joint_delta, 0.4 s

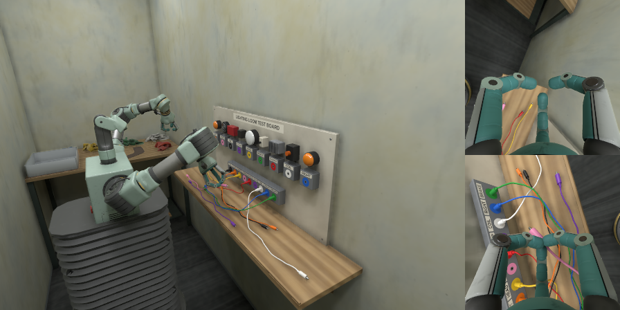R joints 125 21 -110 117 -132 127 97, 470 -174 129, 36 -51 -78, -45 64 -63, 1, tips 0 -6 130, 8 4 133, -10 4 133. L joints 158 57 -129 104 -141 135 40, 435 484 282, 29 51 -81, 40 71 58, 22, tips 0 19 133, 16 -10 133, -17 -9 133. Torso joints 216. Base. Camera 4 -1182 640, 44 84 -31, 88 -48 -4

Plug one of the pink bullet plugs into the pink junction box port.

R498513516515470404404499t500504498i488494491m511495492 L500500500500500500500499t500500500i500500500m500500500 B500500500
